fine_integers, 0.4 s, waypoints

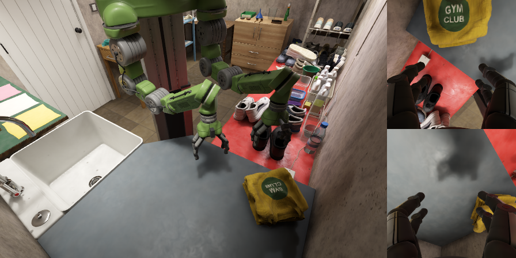R 494 -36 1026, 19 -4 -98, 25 97 0, 104, tips 19 -60 147, 18 60 147, -18 60 147, -18 -60 147. L 576 192 1051, 12 -5 -99, -41 -91 0, 105, tips 18 61 147, 18 -60 147, -18 -60 147, -18 60 147. Base. Camera 913 -289 1621, -66 29 -69, 44 90 -5
49429,-3641,102600,3691,29253,-305,10368,1853,-6000,14726,1842,5968,14686,-1842,6021,14718,-1842,-6018,14721,57635,19233,105121,30411,-6465,2032,10469,1830,6068,14708,1842,-6002,14730,-1842,-5976,14724,-1842,5998,14706,0,0,0

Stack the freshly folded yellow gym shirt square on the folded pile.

46760,-4750,102535,3724,29267,-331,11491,1853,-6470,14706,1842,6447,14675,-1842,6442,14705,-1842,-6439,14708,55523,18658,105473,30537,-6123,1775,11345,1830,6373,14637,1842,-6360,14670,-1842,-6351,14664,-1842,6375,14645,-6,4,4
